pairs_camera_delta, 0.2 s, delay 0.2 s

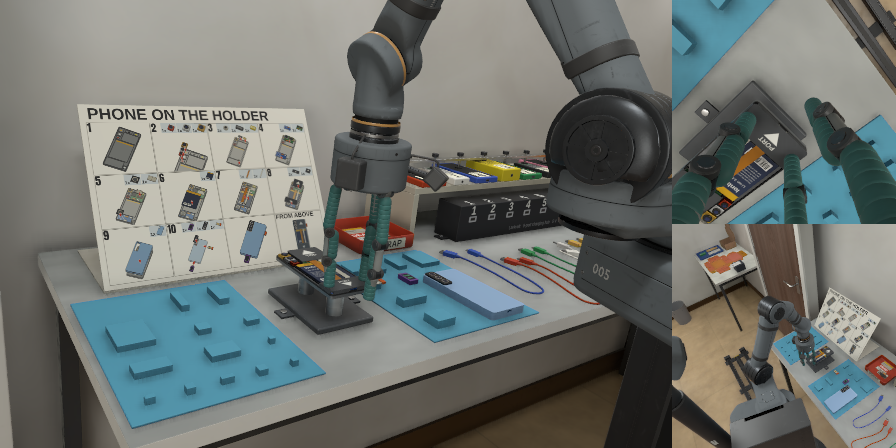R 26 77 809, -11 94 32, 55 33 -77, 54. Base. Camera 390, 10 -95 -30

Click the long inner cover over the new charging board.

position x=-1 y=+7 z=+2 rotation rx=-1.1 ry=+0.2 rz=-0.9 grip=-1 | base forward=+0 left=+0 turn_left=+0.0
